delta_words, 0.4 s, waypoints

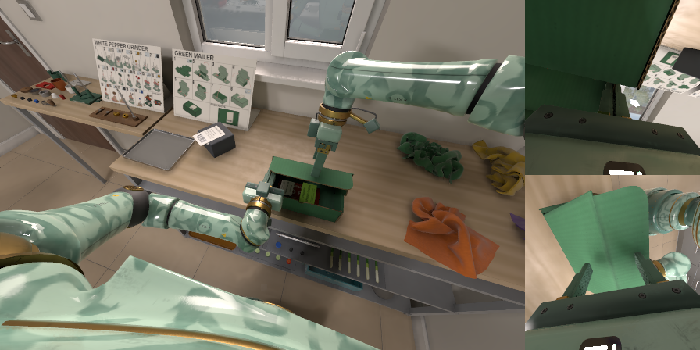R 147 367 332, -10 97 -23, -28 -25 -93, 76. L 30 451 370, 28 2 96, -96 3 28, 2. Base. Head 17 52. Camera 564, 0 78 62, 100 0 0

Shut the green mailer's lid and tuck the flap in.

R right 2 down 25 away 4 tipaway 12 tipright 4 close 24 L right 0 tipnear 1 close 2 E499500
